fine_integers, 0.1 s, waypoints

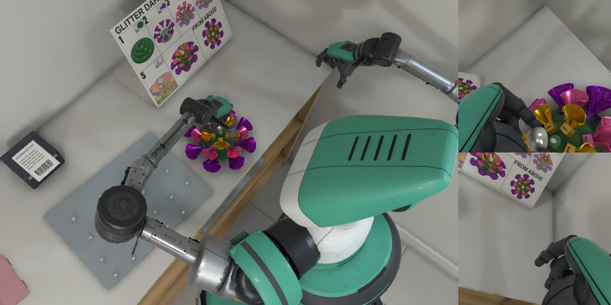R 388 -331 1032, -1 -1 -100, 100 -1 -1, 52, tips 15 1 125, 15 92 126, 6 43 74, -10 40 66, -22 39 59. L 483 -17 901, 0 0 -100, -34 94 0, 15, tips 14 -24 125, 16 -64 126, 7 -44 65, -10 -42 58, -22 -40 53. Camera 27 384 1938, 31 -32 -89, -59 -80 8
38771,-33136,103227,-22280,-22124,189,5162,1465,120,12478,1497,9219,12587,625,4347,7447,-983,4022,6591,-2153,3927,5950,48311,-1671,90145,-5430,30940,52,1463,1447,-2416,12476,1561,-6351,12565,670,-4407,6540,-974,-4178,5819,-2176,-4042,5291

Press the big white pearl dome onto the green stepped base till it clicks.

38758,-33120,103226,-22277,-22128,189,5089,1533,98,12411,1478,9139,12585,626,4347,7456,-992,4031,6642,-2116,3907,5992,48144,-1593,90629,-5556,30854,-94,0,1496,-3186,12351,1623,-5593,12358,662,-4410,6511,-988,-4286,5691,-2149,-4042,5307
